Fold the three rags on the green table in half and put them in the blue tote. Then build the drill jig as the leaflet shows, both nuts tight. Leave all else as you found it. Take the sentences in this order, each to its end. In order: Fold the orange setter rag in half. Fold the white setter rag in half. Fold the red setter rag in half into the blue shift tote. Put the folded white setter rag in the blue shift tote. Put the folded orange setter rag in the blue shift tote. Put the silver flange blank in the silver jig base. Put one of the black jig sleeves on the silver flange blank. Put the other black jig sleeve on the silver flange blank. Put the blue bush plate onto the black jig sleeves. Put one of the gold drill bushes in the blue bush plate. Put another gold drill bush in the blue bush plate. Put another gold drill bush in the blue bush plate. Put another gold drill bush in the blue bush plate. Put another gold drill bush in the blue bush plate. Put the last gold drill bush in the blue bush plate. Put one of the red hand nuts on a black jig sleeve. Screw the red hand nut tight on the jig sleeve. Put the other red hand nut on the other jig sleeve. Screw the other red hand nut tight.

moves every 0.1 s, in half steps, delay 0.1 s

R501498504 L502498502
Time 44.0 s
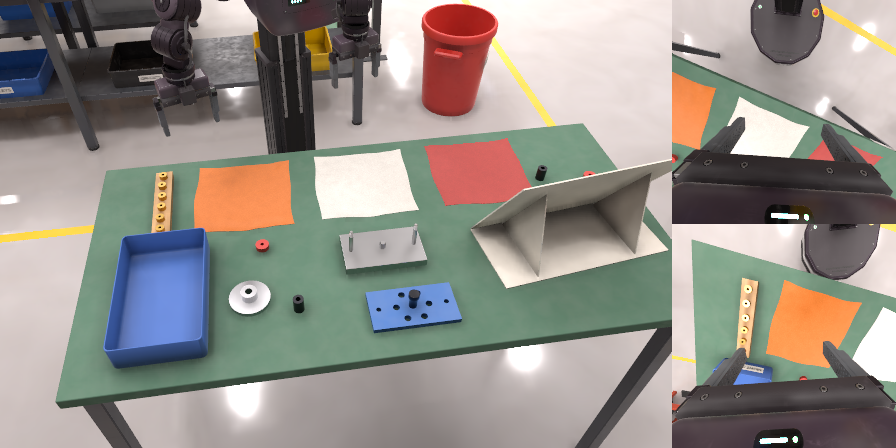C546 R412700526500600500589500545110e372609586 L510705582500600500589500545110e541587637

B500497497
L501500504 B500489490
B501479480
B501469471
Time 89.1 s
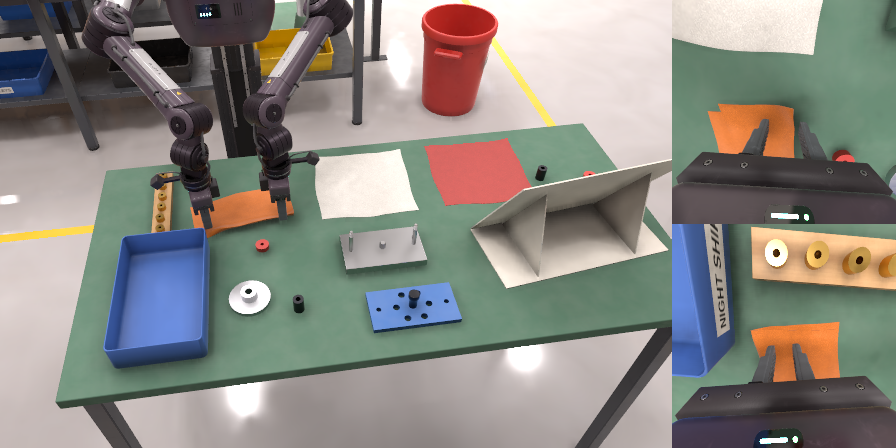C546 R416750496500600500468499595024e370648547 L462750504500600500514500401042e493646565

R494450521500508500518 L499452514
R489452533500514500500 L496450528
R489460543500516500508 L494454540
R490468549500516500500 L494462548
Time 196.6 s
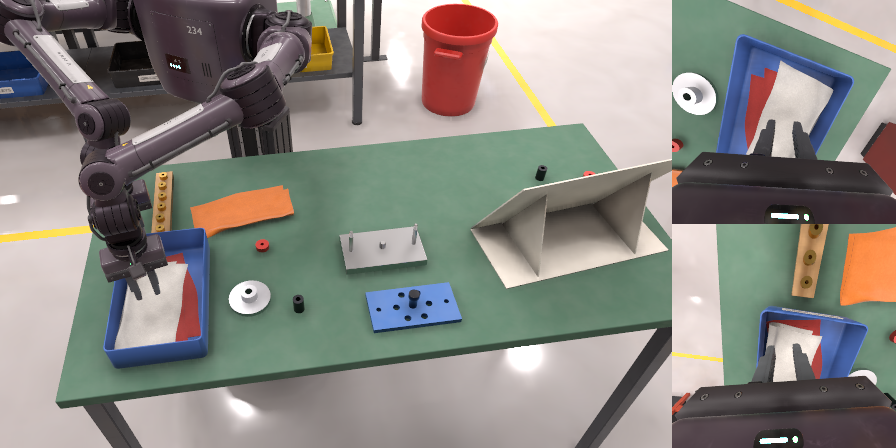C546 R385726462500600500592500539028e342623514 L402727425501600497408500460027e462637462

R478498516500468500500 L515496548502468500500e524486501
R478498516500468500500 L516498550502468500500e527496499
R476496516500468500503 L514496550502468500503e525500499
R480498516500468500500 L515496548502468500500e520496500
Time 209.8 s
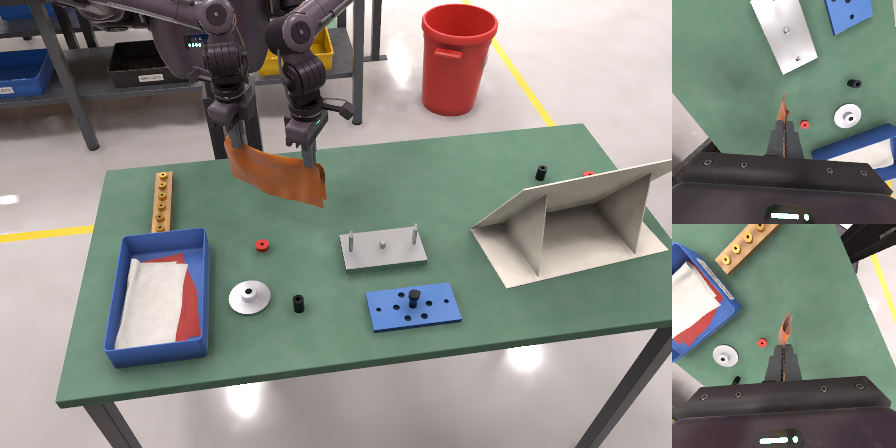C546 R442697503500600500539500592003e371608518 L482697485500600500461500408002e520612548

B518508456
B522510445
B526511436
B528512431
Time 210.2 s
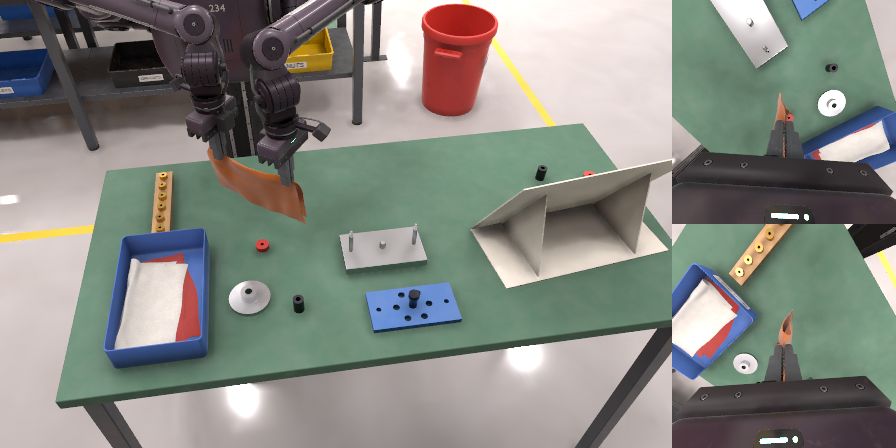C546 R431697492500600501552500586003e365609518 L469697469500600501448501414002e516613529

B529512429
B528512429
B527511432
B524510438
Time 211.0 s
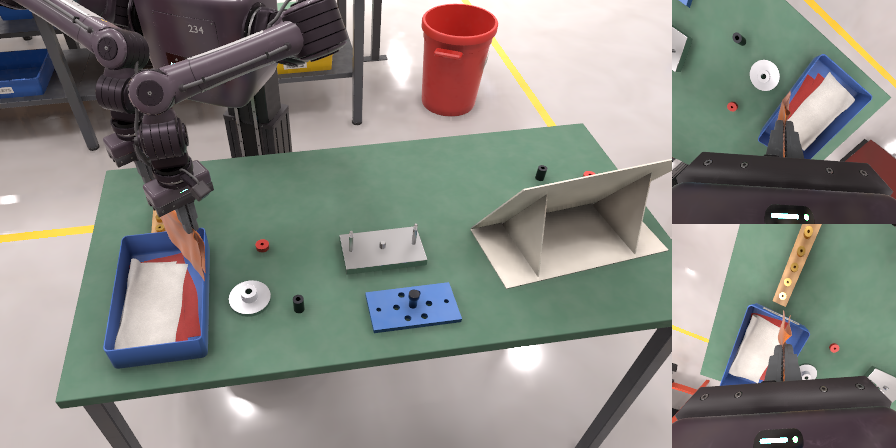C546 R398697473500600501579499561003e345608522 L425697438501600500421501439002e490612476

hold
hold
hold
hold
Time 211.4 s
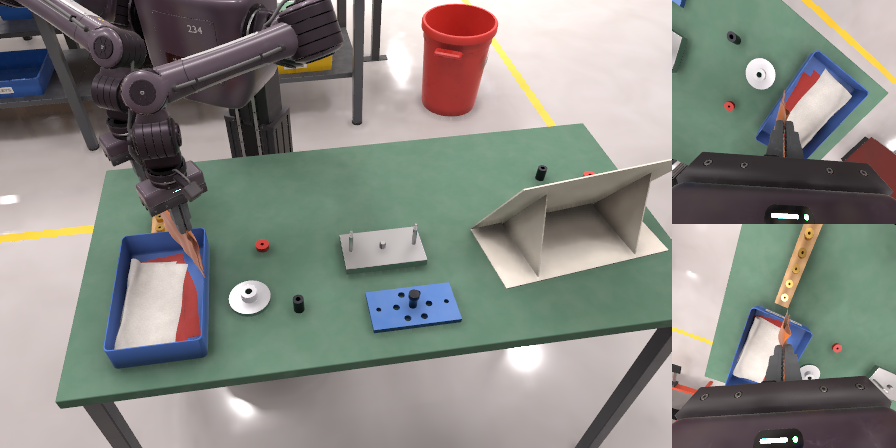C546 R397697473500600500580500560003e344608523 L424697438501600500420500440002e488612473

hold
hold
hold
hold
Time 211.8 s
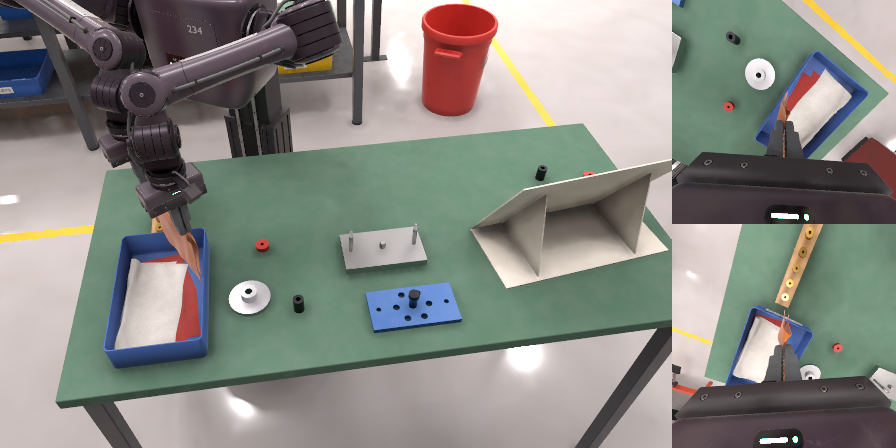C546 R397697473500600501580499560003e344608523 L424697438501600500420501440002e488612473

hold
hold
hold
hold
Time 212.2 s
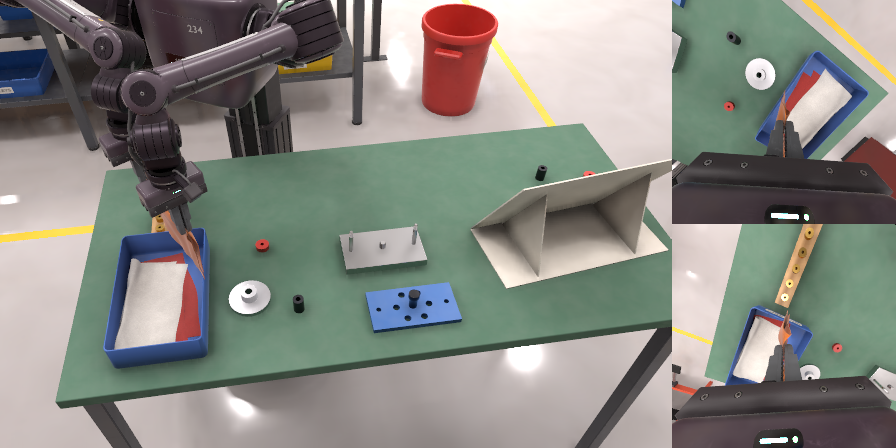C546 R397697473500600501580500560003e344608523 L424697438501600500420501440002e488612473

hold
hold
R504498501500504500500 L500498498498504500500
R509498498500508500500 L500498492498508500500
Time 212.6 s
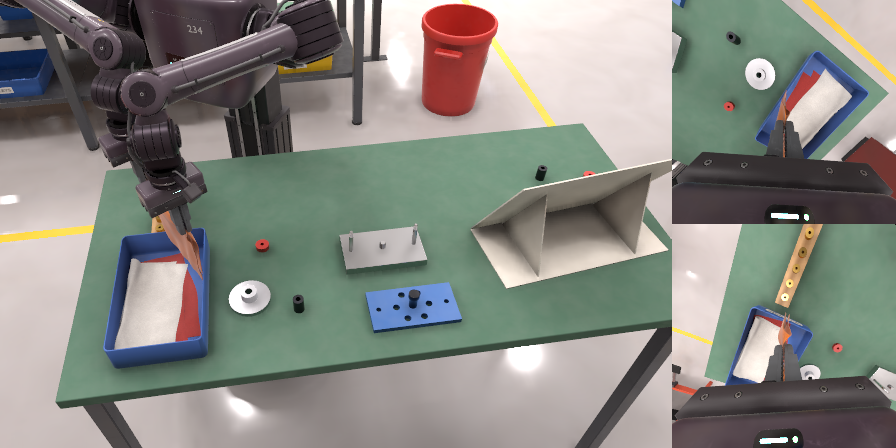C546 R397697473500600501580500560003e344608522 L424697438501600500420501440002e488612473

R513500495500512500500 L499498484498512498500
R518500491500514500500e524498493 L500500478496514497500
R523500486498518500500e534492493 L500500471495518497500
R529500486498522500500e537498489 L499498467493522496500
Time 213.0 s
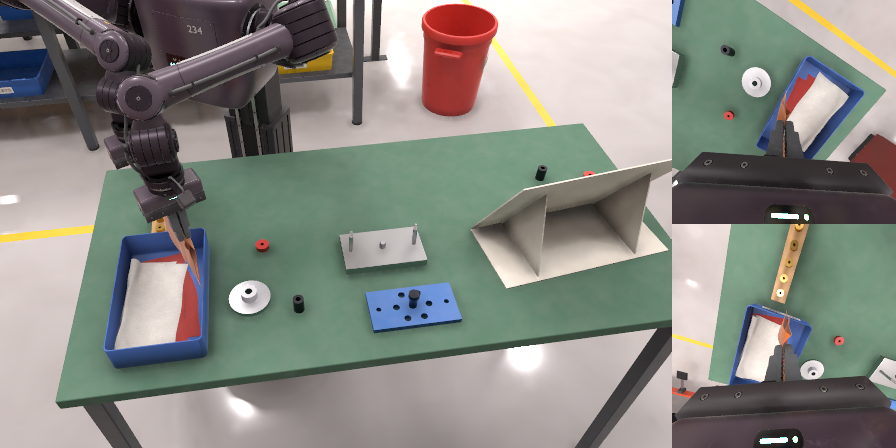C546 R401697470500600501585500552003e347609521 L424697433502600498415501448002e486612473

R532500484498524500500 L499498467492524498500
R532500482498524500500 L499500467492524498500
R531502480500524500500 L499502467492524498500
R531504480500524500500 L497502467494524499500
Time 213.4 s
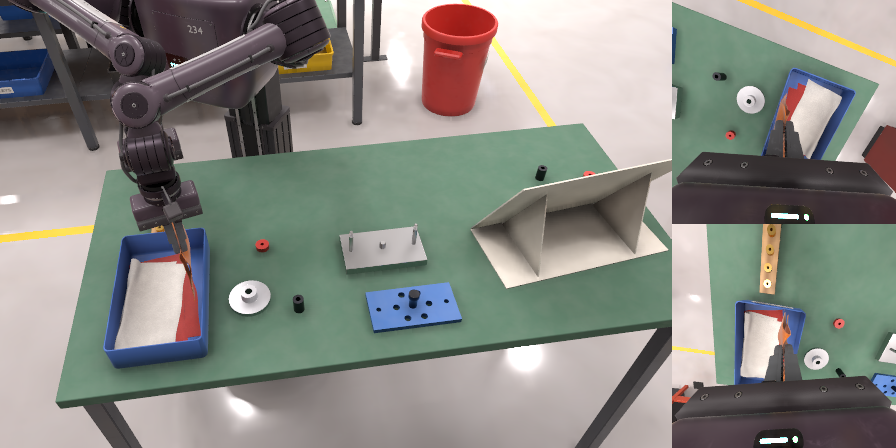C546 R408697466500600500593500536003e355609518 L424698425503600493407500464002e482611472

R533506480498524500500 L496504469494524499500
R531510480498524500500 L498510471492522498500
R524520484500518500500 L496518479492518498500
R515528489500514500500 L495528485496514499500
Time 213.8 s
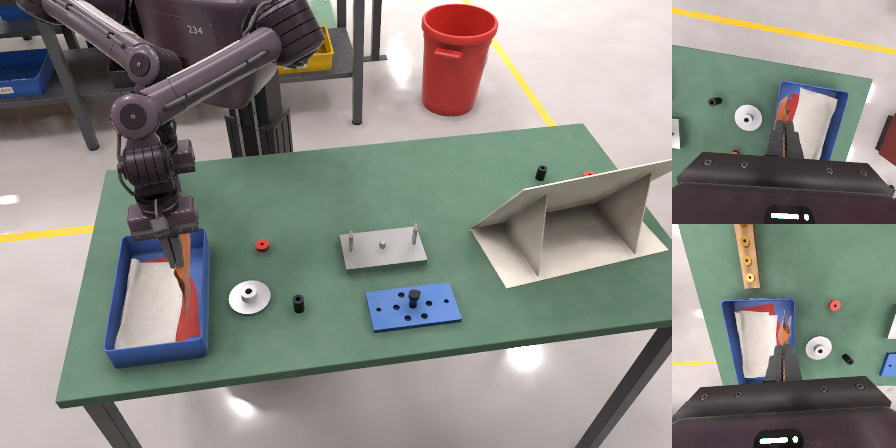C546 R415700461500600500598500518003e363613515 L424700417502599487402500481002e480612472

R505536495 L495536493498508500500
R498540500 L494538499e495532483
R495542503 L493540503
R493540503 L495540503
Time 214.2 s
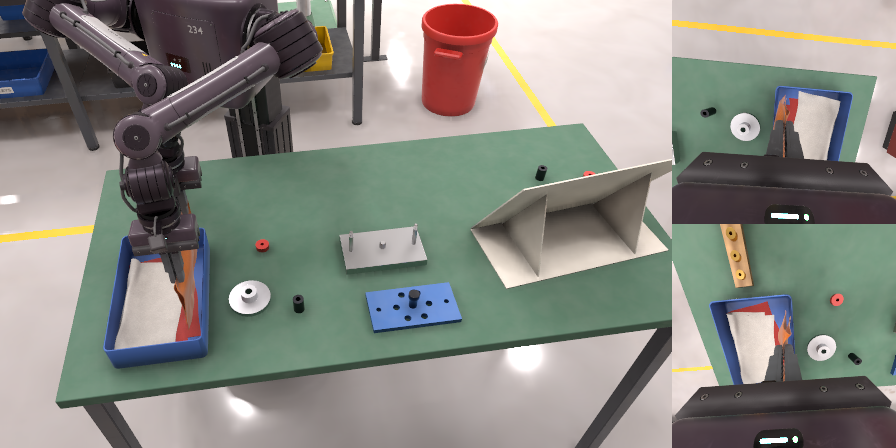C546 R416708459500600500599500514003e365618512 L422708415502599486401500486002e478616469

R491540504 L491540504e491532486
R485538503 L485538501e487540483
R478534500 L480534500
R469530500 L471530500
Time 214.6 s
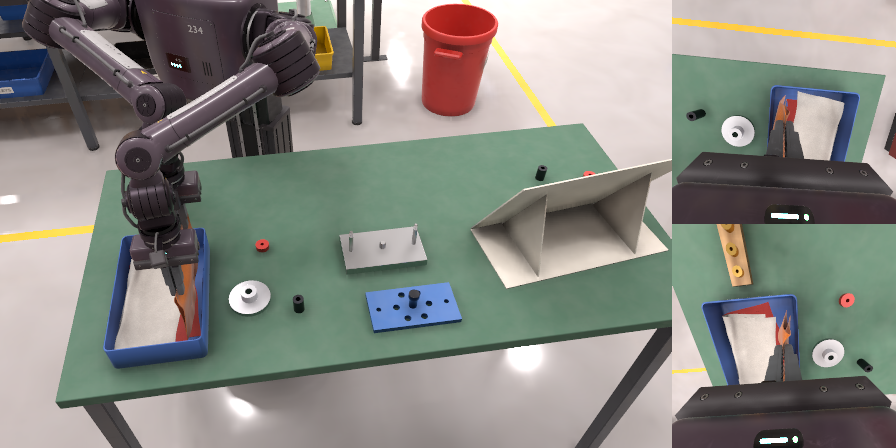C546 R414717459500600500599500514003e364623510 L420717415502599486401500486002e477623466

R465526499 L465526499
R467526501 L465526499
R467528499 L469526500
R469528500 L471528500
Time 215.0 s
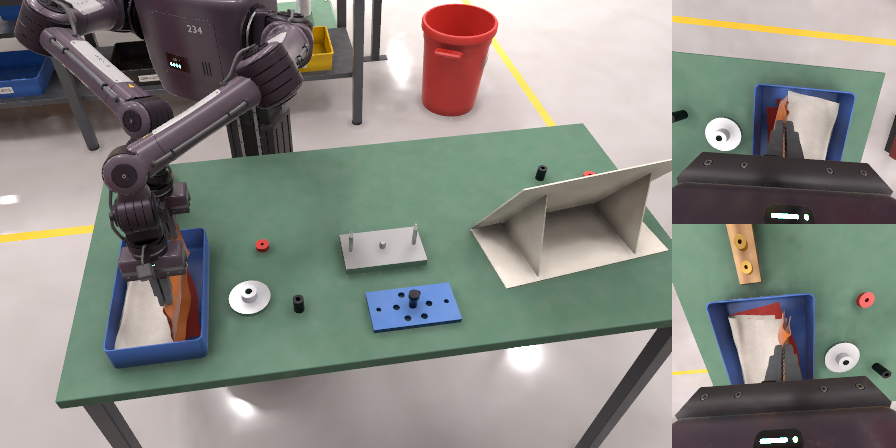C546 R407724458500600500599500514003e359626509 L413724414502599486401500486002e470628464

R471530500 L471530500
R472530498 L471530500
R469530500 L470530498
R469530500 L470530498
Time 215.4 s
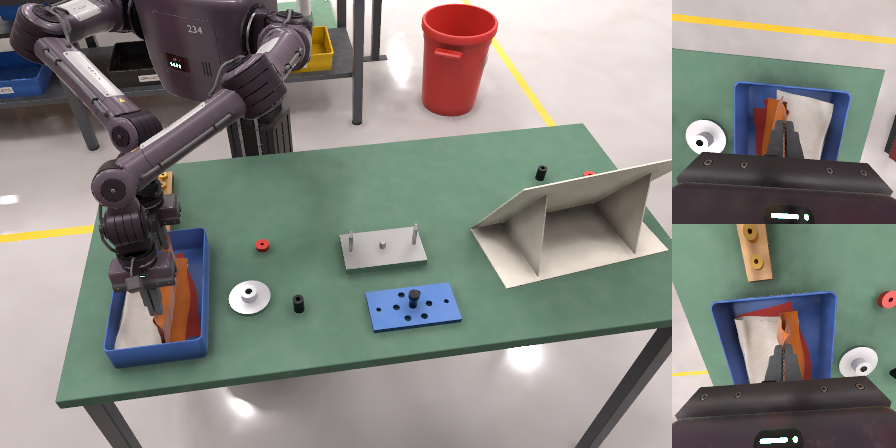C546 R401731457500600500599500514003e355630509 L407731413502599486401500486002e463633464

R471530500 L471528500
R469530500 L471528500e467542501
R469528500 L471530500e460544504
R470530498 L473530501
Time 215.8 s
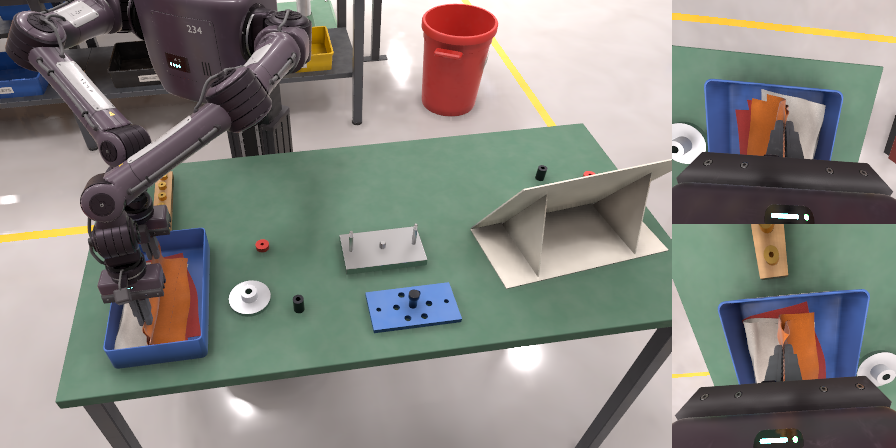C546 R394738456500600500599500514003e352634509 L400738412502599486401500486002e456639464

R470530498 L469528500
R471528500 L469528500
R473524501 L475524501
R478520500 L482518500
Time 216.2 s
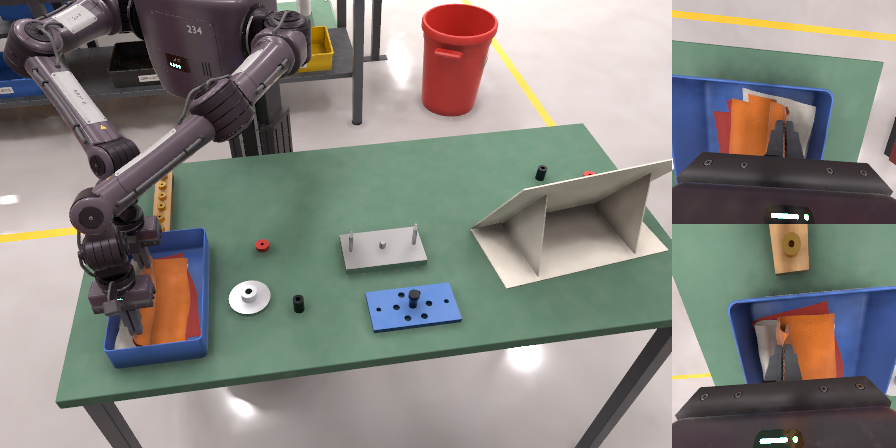C546 R388745455500600500599500514003e349638509 L394745412502599486401500486002e447646466

R485514501 L485512501
R489508502 L489508502
L495504503
R498500502
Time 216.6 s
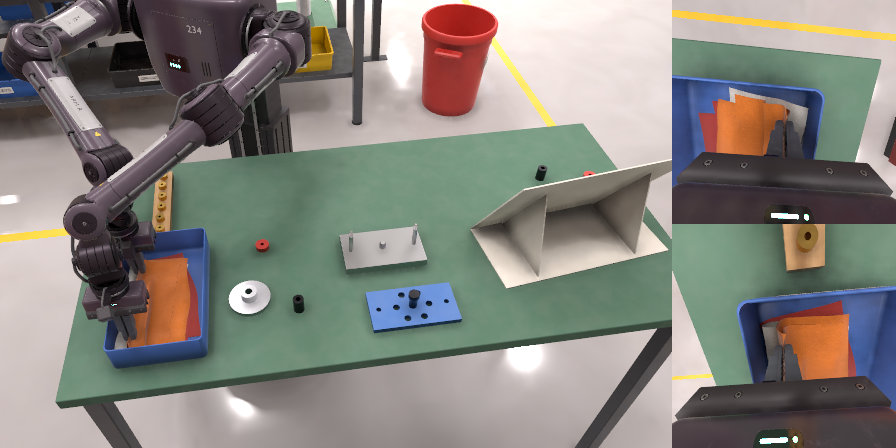C546 R385748455500600500599500514003e347640509 L390747411502599486401500486002e442650468

Re509498498
hold
hold
hold
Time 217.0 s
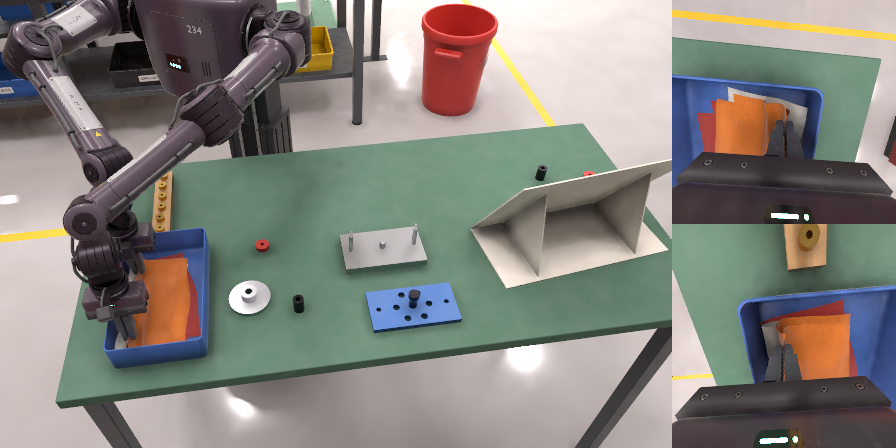C546 R385748455500600500599500514003e348639509 L390748411502599486401500486002e441650468

hold
L505498505
hold
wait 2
R499498504500500500513 L503498505500500500513
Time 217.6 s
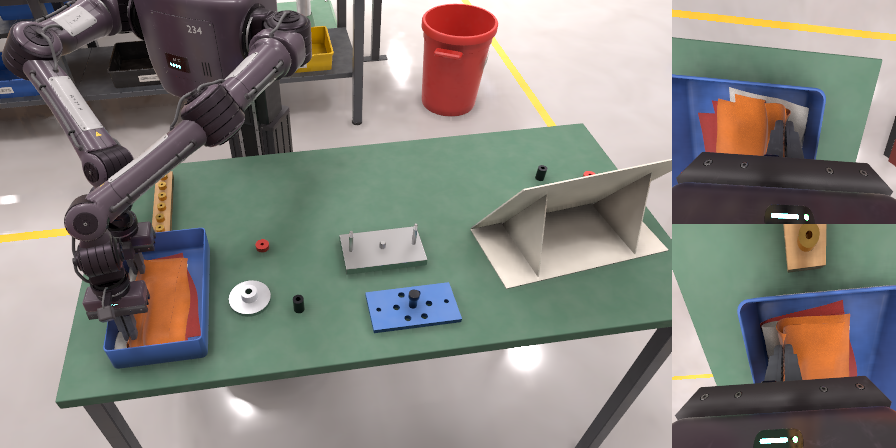C546 R385748455500600500599500514003e348639509 L391748411502599486401500486002e442650468

hold
hold
L501498504
hold
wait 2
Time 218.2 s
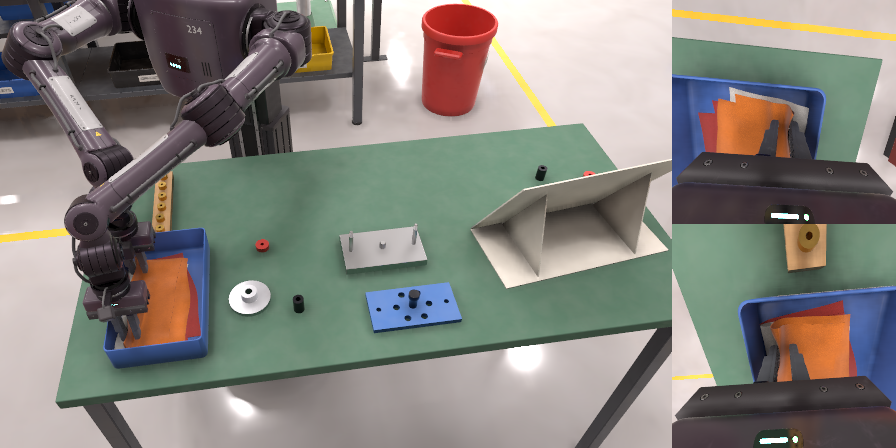C546 R385748455500600500599500514016e348639509 L391748411502599486401500486015e442650467

R502498502
R502496502 L501494504
R502494502 L501492504
R499488504 L501488504
R497484504 L501484504
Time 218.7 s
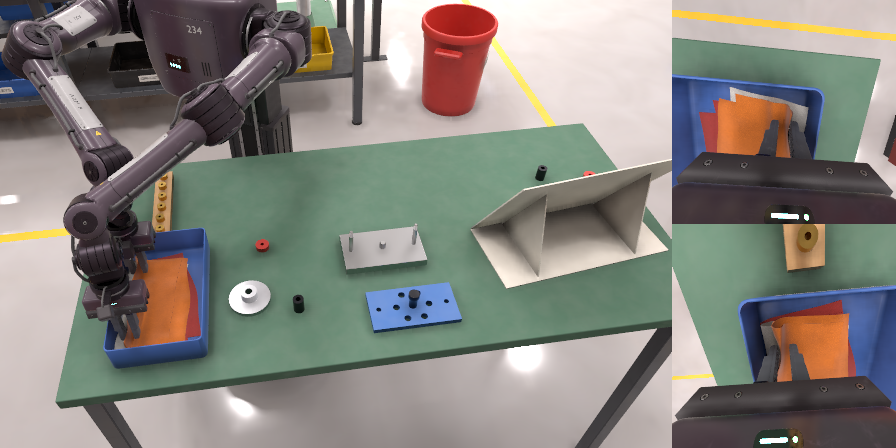C546 R385747455500600500599500514016e348639509 L391747411502599486401500486015e442650467

R498478502 L501478504
R500472502 L502470502
R502466502 L505466503
R503464505 L507464506
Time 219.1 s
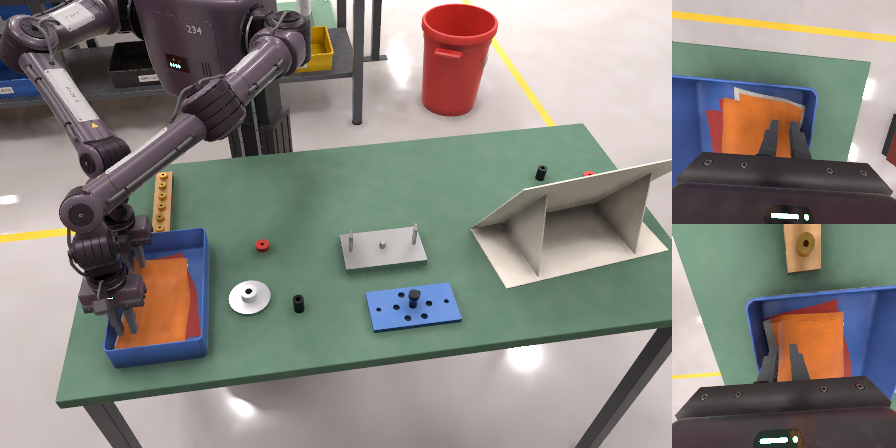C546 R384742455500600500599500514016e347636509 L390741411502599486401500486015e443647467

R509464504 L511462504
R517462506 L517460508
R523466507 L525464507
R529474506 L529474506
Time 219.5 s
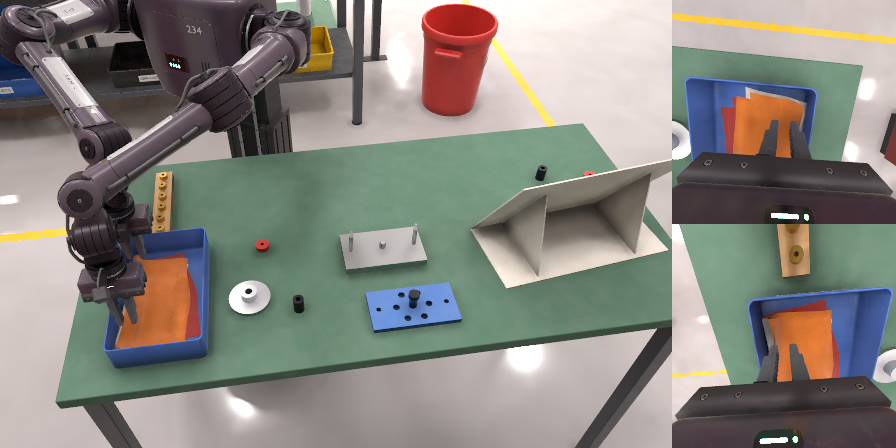C546 R387734455500600500599500514016e347632511 L393733412502599486401500486015e447641466

R529484506 L529486506
R524490505e519494496 L523490507
R514494503 L515494505
hold
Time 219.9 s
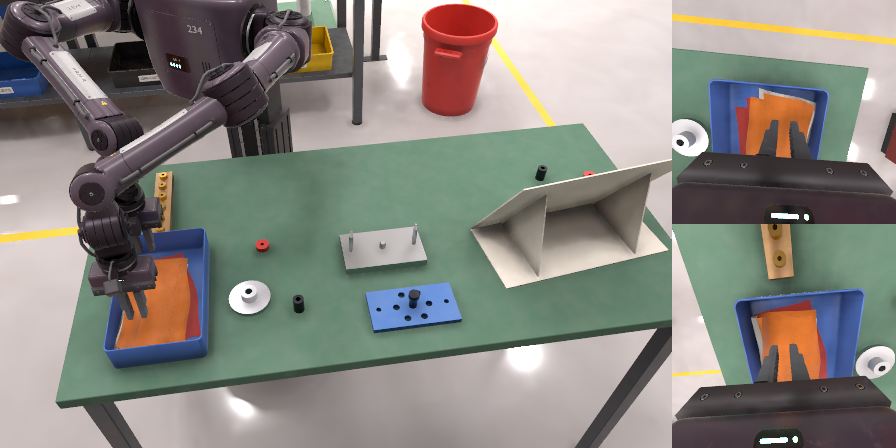C546 R393731456500600500599500514016e350630510 L399730412502599486401500486015e454637464

hold
hold
hold
hold
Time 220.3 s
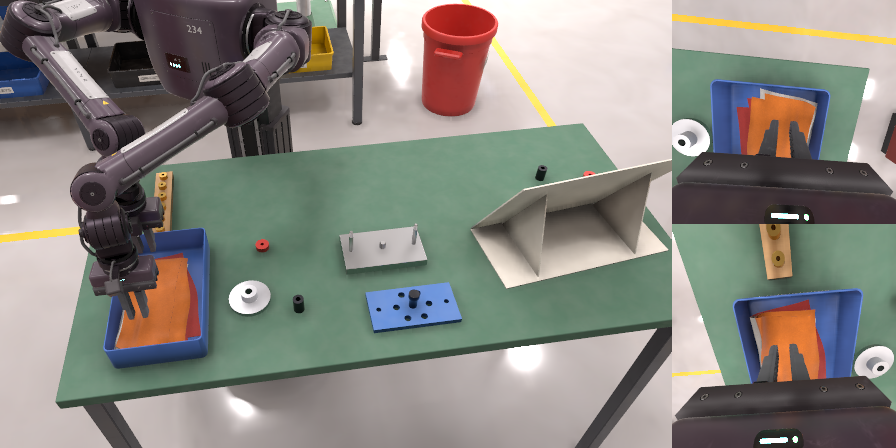C546 R393731456500600500599500514016e350629510 L399730412502599486401500486015e455637464

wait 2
R499494504 L499494504
R499482504e502488498 L499482504e494494501
R499466504e502472498 L499466504e494476501
R499454504e502460498 L501454504e494464501
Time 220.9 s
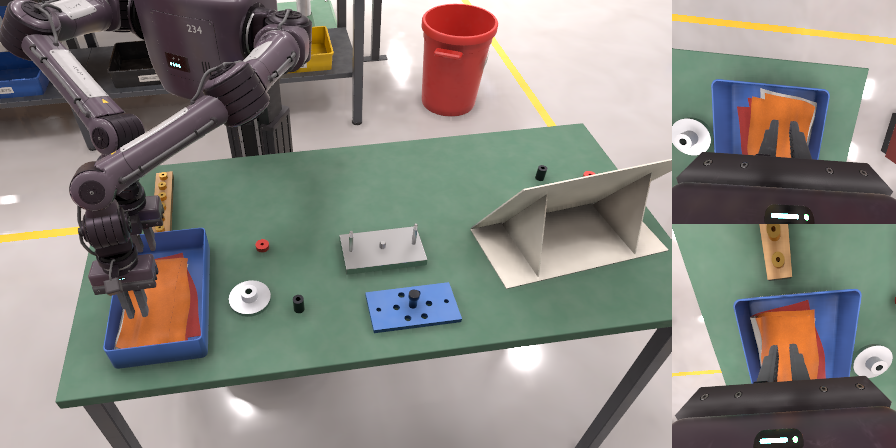C546 R393729456500600500599500514016e350628510 L399729412502599486401500486015e455636464

R499448504e502456498 L501446504e491458502
R499448504e504456499 L501448504e491458502
R500454502e504462499 L499454504e491462502
R500462502e505466497 L499460504e489468502
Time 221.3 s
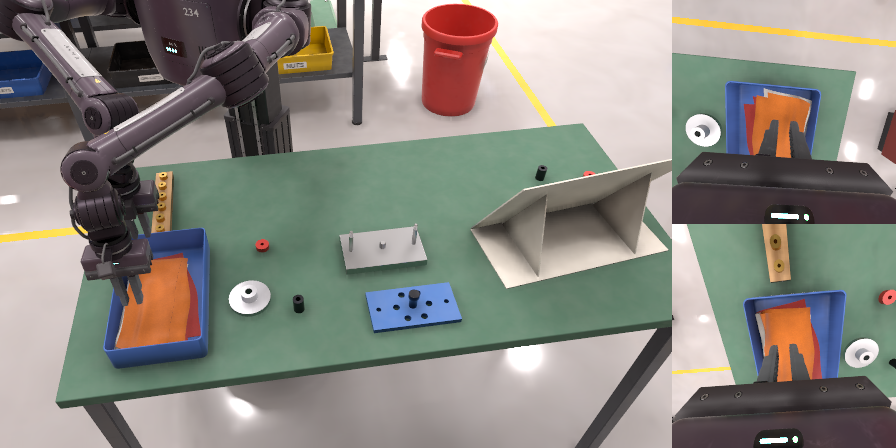C546 R393718456500600500599500514016e350618510 L399718412502599486401500486015e455626464

R500466502e503468496 L500464502e490468500
R499476504e503474495 L501476504e490474500
R499488504 L501490504
hold
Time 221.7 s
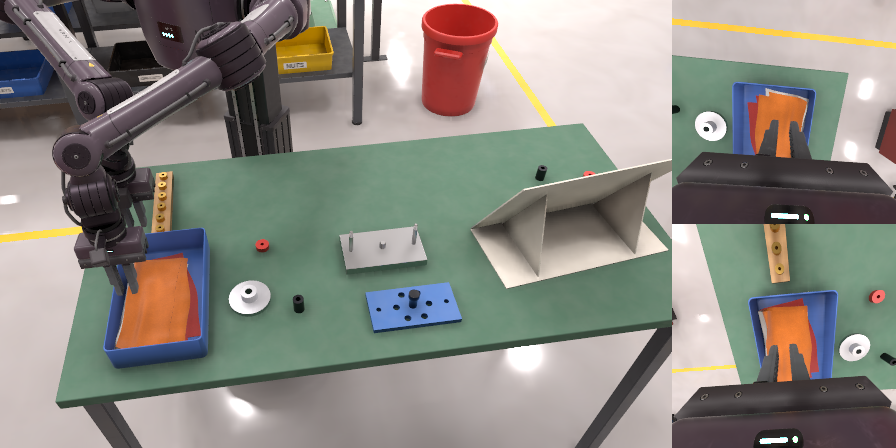C546 R393711456500600500599500514016e350610510 L399711412502599486401500486015e455618464

hold
hold
hold
B500501501
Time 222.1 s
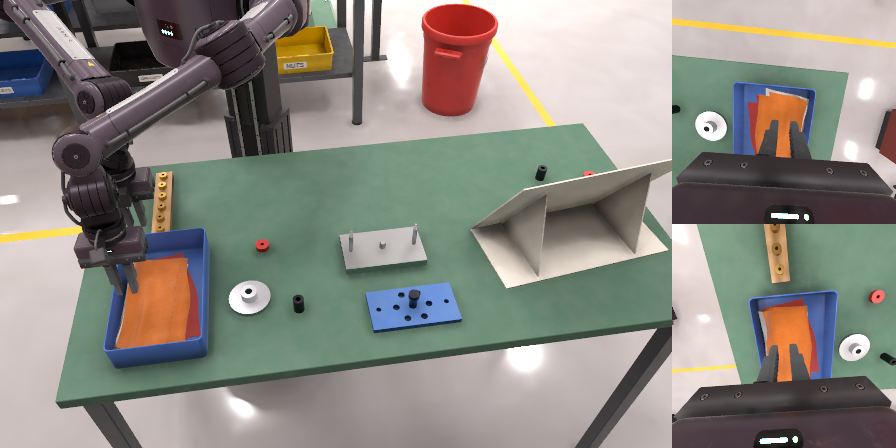C546 R393711456500600500599500514016e350610510 L399711412502599486401500486015e455618464

R499498504 B498506504
B495514511
B493523518
B490532524
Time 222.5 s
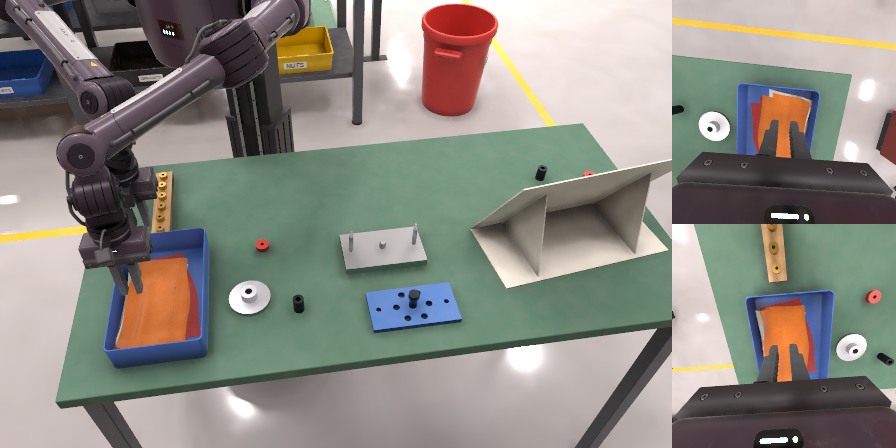C546 R396711455501600500599499515016e354609509 L403711412503599486401501484015e460618464

L512498500 B488539529
B486545534
B484550538
B482554541
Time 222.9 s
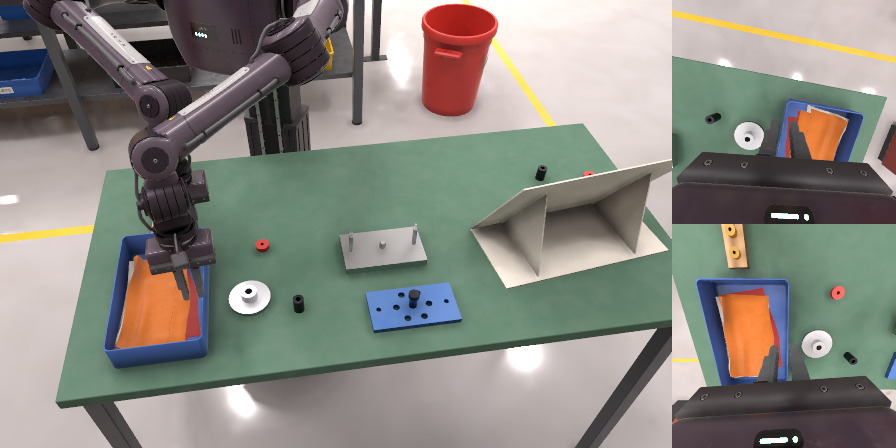C546 R425711452500600500597500524016e377609501 L436711409504599486403500476015e487618466

B481556543
B480557544
B481557544
B482555542
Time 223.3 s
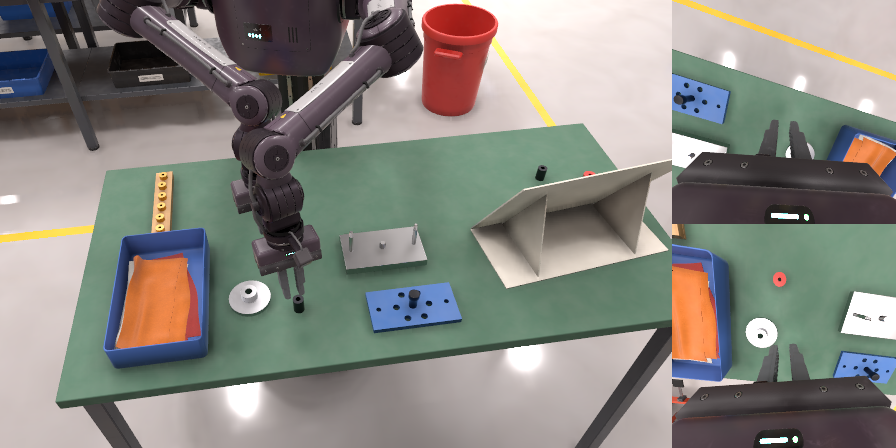C546 R467711451500600500593500537016e413609494 L483711410505599487407500463015e526618473

B483552540
B484548537
B486542532
B488535526
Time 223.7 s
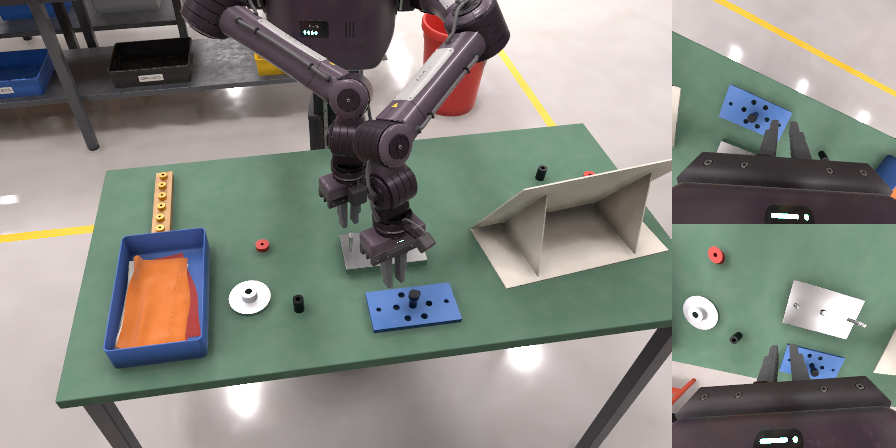C546 R507711456500600500588500548016e448609491 L528711417507599488412500452015e562618485

B491528521
B494519515
B497510508
hold
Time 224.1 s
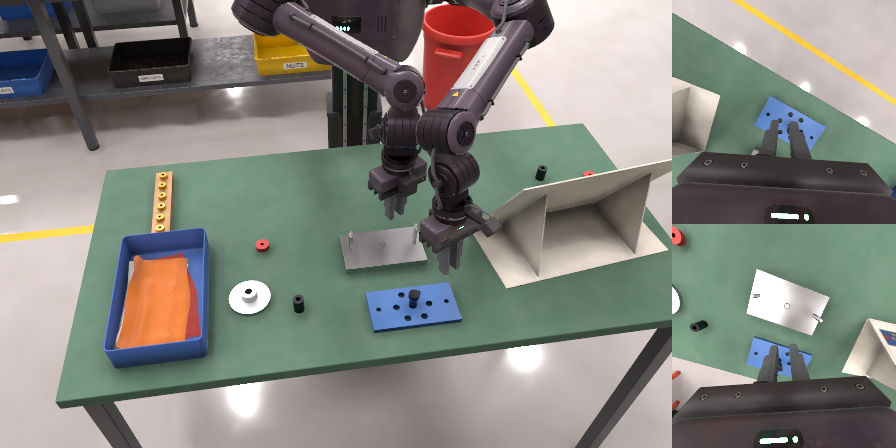C546 R529710461500600500584500554016e466609492 L552710423507599488416500446015e581618493

hold
hold
hold
hold
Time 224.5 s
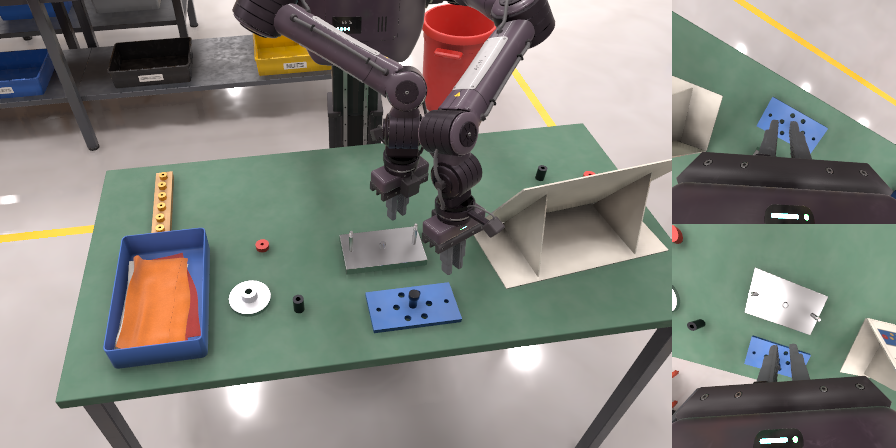C546 R528711460500600500584500554016e467609492 L552711423508599488416500446015e582618494

hold
hold
hold
hold
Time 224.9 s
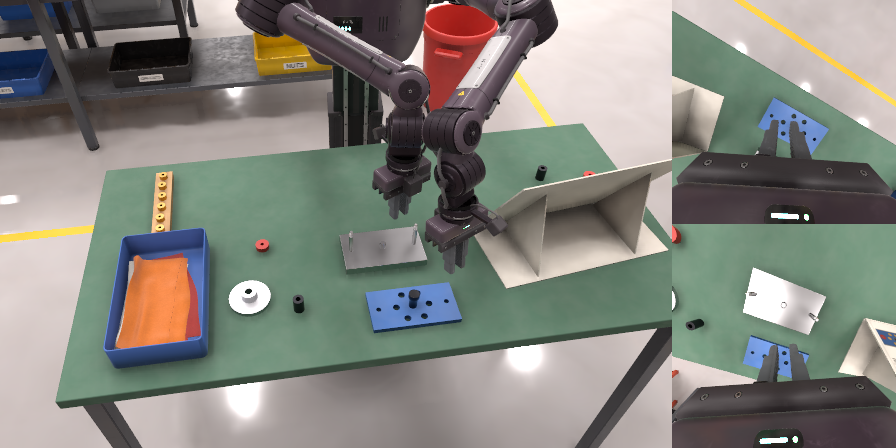C546 R530711461500600500584500554016e468609492 L553710423508599488416500446015e582618494

R485498501500496500500 L494498517500498500500
R476500499500490500504 L495498536502496502504
R464500497500486500500 L495498552504492503500
R452500494500482500509 L492502568505490503509
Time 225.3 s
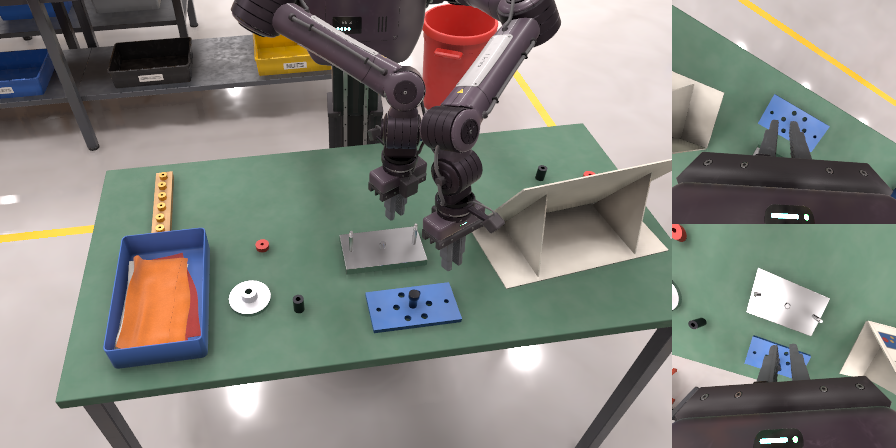C546 R527711460500600500582500557016e466609492 L552711427507599489417500445015e585617494

R437502487498476500500 L489502585507486506500
R426504485498472500506 L486502597509484506509
R422504484500470500500e456484505 L489504602507482506500
R422506484500468500505e458486506 L491506604507480506504e545502519
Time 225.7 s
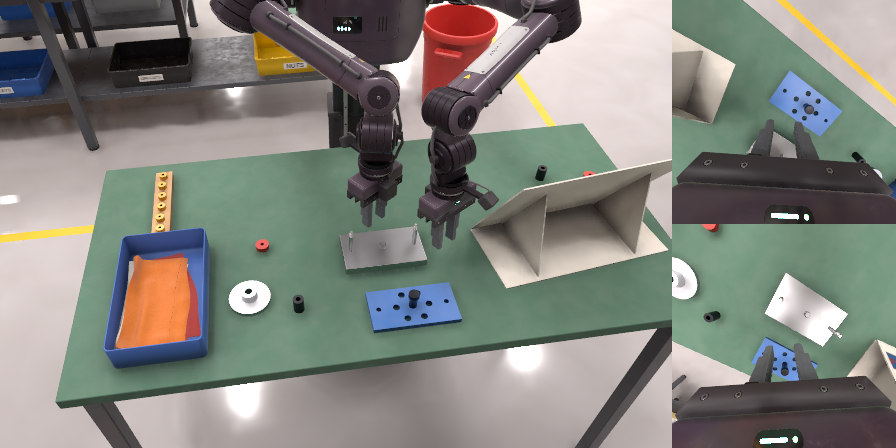C546 R514711457500600499571500570030e456607492 L550711444504600494423500437028e596617498

R422506484500468500500e451504502 L493506603507478506500e535488519
R422506482500468500506e443520501 L495508603505478503503e534490521
R418508481500466500500e442526502 L498508602504476503500e535504519
R419510479500466500505e444528505 L502508600504474503500e536510522
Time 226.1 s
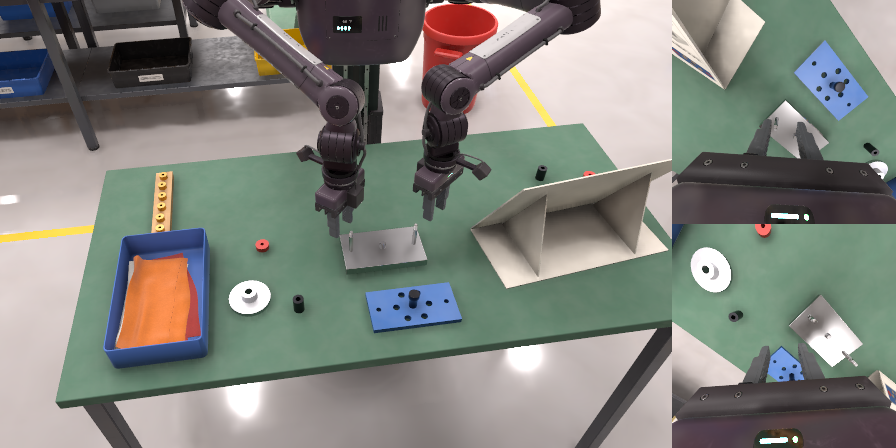C546 R497713453500600500552500586041e444606493 L549713466501600498434499425035e606615503

R420510480500466500500e452530504 L512510599502472500500
R421512478500466500503e456524507 L523512599502470500504
R425512478500468500500e464522507 L534514593502468500500
R430512482498470502503e468522508 L547516587500468500500
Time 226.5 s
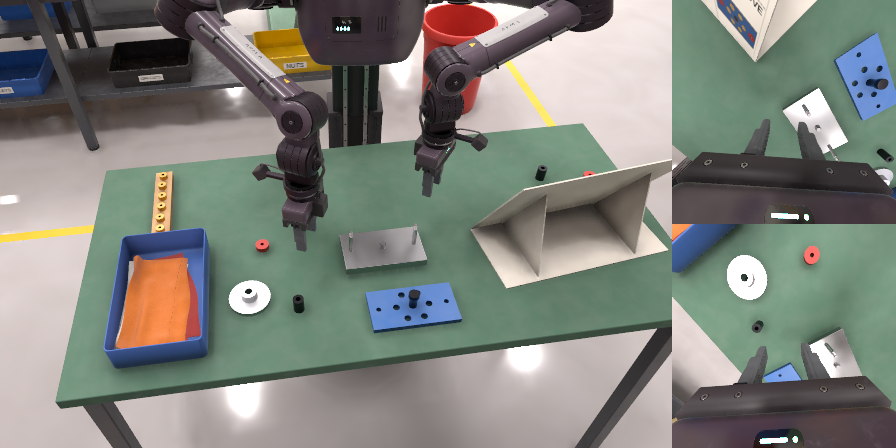C546 R479716447501600500527500596049e431611494 L551715488500600499452499412039e615618509

R436512485498474502500e472524507 L559516580500468500500
R441514488500478500500e476524505 L569514573502468500503
R447512489500480500500e481524504 L575514564502470498500
R453512490500482500503e485524503 L580516557500472498500
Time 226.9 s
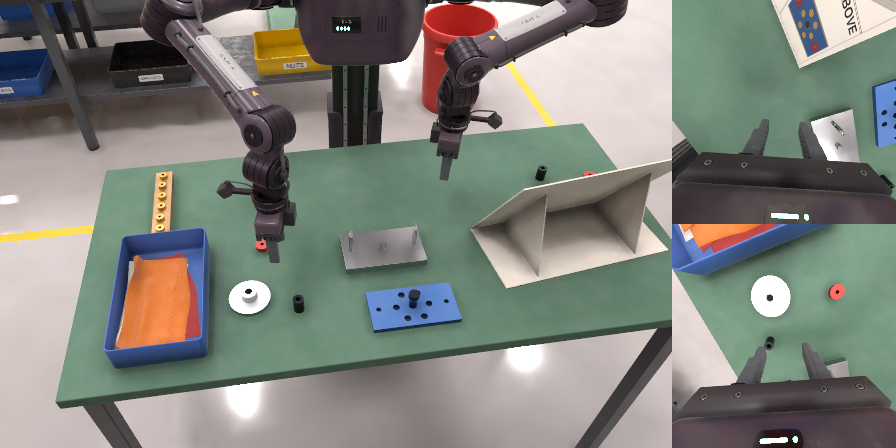C546 R465719443500600500507500600052e424616497 L563719505500600500475500403042e629622523

R459514492500486500500 L583516552500474500500
R464516495498488502500 L586516548500476500500
R470516496498490502500 L586516546500478500500
R472518496500492500500 L586516546500480500500
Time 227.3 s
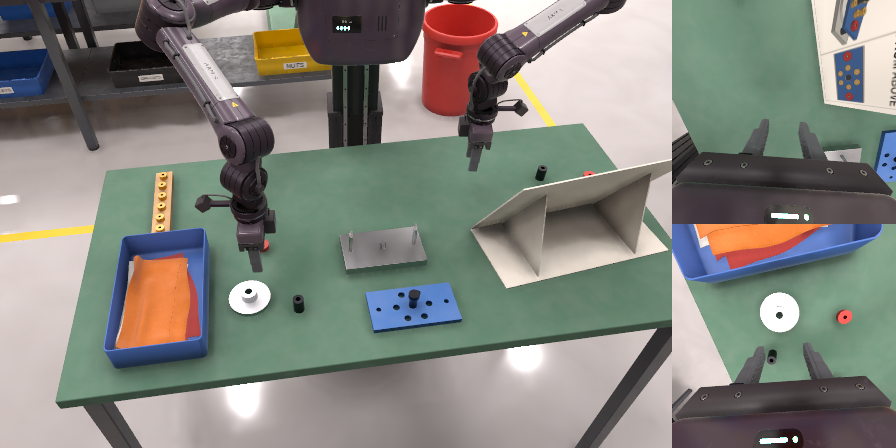C546 R456722441500600500495500600055e420619498 L582723517500600500495500400042e642628551

R476520497500492500500 L587516542500480498500e500518631
R478522498500494500500 L590516539500482498500e487500614
R480524496500496500500 L592516537500486498500e479494602
R486526497500496500500e500528498 L591516535500486500500e472496586
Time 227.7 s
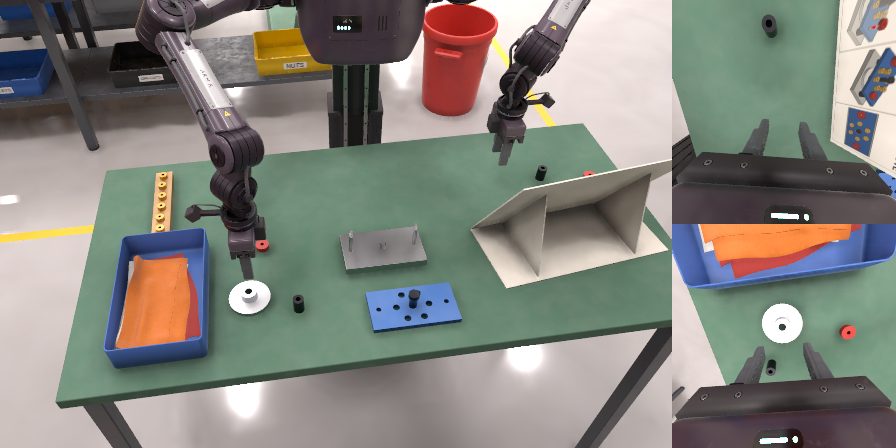C546 R450727440500600500489500599055e420621498 L601727526500600500510500400042e641632583

R490526500498496500500 L589516535500488500500e475496570
R491528502 L587516534500490498500e479496553
R494522501500498500500 L576514528500492498500e485498534
R496520501 L565512521500494500500e489502522
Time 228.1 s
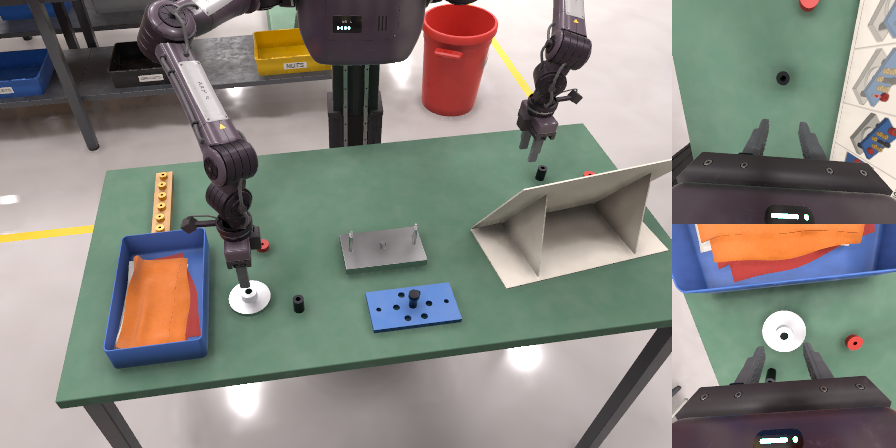C546 R448733439500600500487500599055e419626498 L621730534500600500519500402042e635631600

R498514500 L548510516498496500500
R500512502 L532506513
L515500507500498498500
L504498503
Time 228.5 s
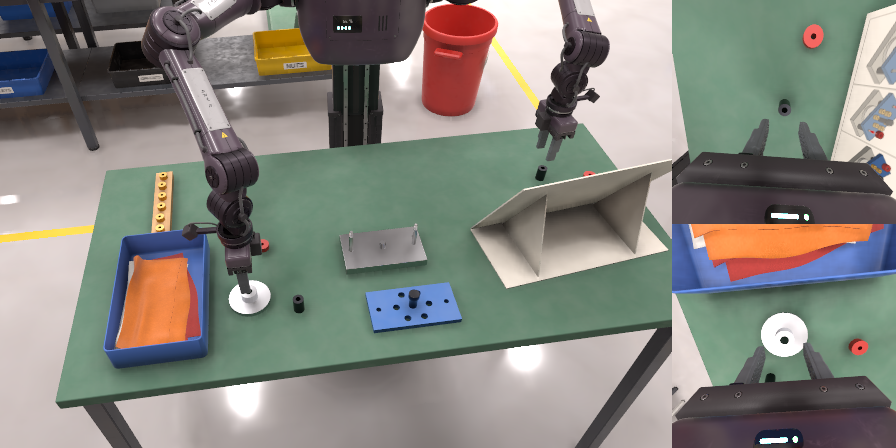C546 R448737439500600500486500599055e421628497 L633733537500600500522500402042e633631605

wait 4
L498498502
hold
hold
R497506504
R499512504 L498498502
